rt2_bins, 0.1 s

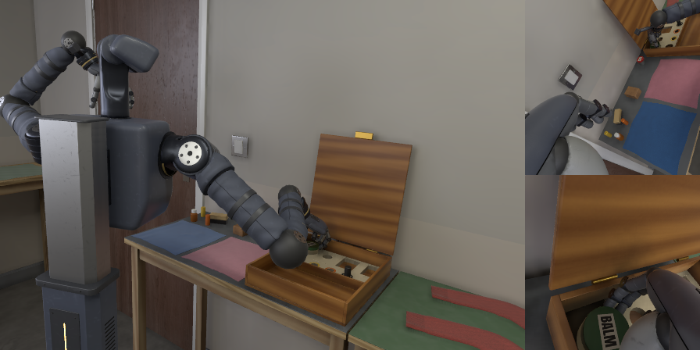R 402 -518 48, 19 7 -98, 34 -94 0, 52, tips 14 8 124, 24 75 126, 7 75 125, -10 43 56, -22 42 51. L 300 181 483, -1 -4 -100, -47 88 -3, 96, tips 15 12 123, 21 -106 124, 4 -106 125, -13 -107 122, -28 -104 102. Base. Camera -856 -607 564, 95 21 -22, 23 -97 6

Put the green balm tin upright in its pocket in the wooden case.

0 128 128 126 128 128 127 158 128 128 128 128 128 128 128 128 128 128 128 128 128 128 128 128 128 128 128 128 128 0 128 128 128 128 128 128 128 128 128 128 128 128 128 128 128 128 128 128
